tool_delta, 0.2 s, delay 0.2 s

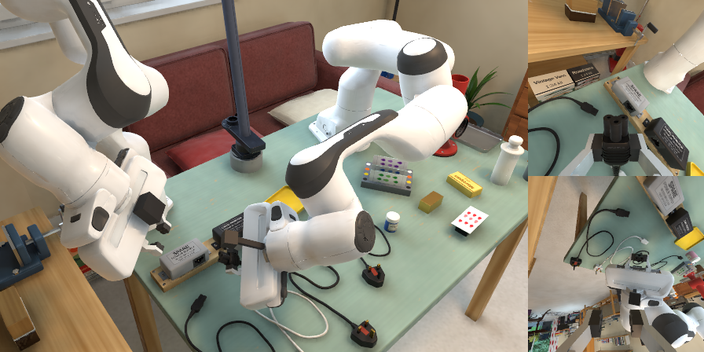R -167 503 500, 55 83 9, 13 -19 97, 29. L -56 649 582, -82 52 25, 1 -40 91, 24. Camera 735, 1 60 80, 100 -1 0

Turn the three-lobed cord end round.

R504512544477506568500 L510494497501511490476
